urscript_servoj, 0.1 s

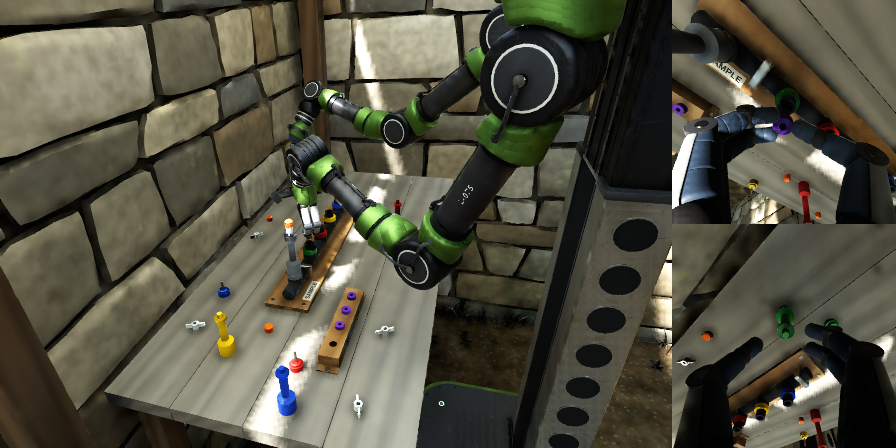R joints 27 42 63 40 -95 106, 678 -442 932, 0 0 -100, -58 -81 0, 46, tips 0 -32 145, 12 31 147, -12 31 147. L joints -28 18 100 16 -84 156, 531 -55 914, -3 4 -100, 56 -82 -5, 12, tips 0 16 129, 12 -13 131, -12 -13 131. Torso joints 621. Base. Camera 176 835 1476, 26 -83 -50, -96 -27 -5
servoj([0.4633, 0.7300, 1.0953, 0.6917, -1.6645, 1.8508]) # right
rq_move(162) # right
set_thumb([0.000, -0.032, 0.145]) # right
set_index([0.012, 0.031, 0.147]) # right
set_middle([-0.012, 0.031, 0.147]) # right
servoj([-0.4968, 0.3067, 1.7475, 0.2822, -1.4575, 2.7215]) # left
rq_move(231) # left
set_thumb([0.000, 0.016, 0.129]) # left
set_index([0.012, -0.013, 0.131]) # left
set_middle([-0.012, -0.013, 0.131]) # left
set_torso([0.621])
set_base([0.000, 0.000, 0.0000])

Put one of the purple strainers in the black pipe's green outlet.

servoj([-0.4972, 0.3039, 1.7319, 0.2840, -1.4343, 2.7152]) # left
rq_move(255) # left
set_thumb([0.000, 0.013, 0.128]) # left
set_index([0.012, -0.011, 0.130]) # left
set_middle([-0.012, -0.011, 0.130]) # left
set_base([0.000, 0.000, 0.0001])
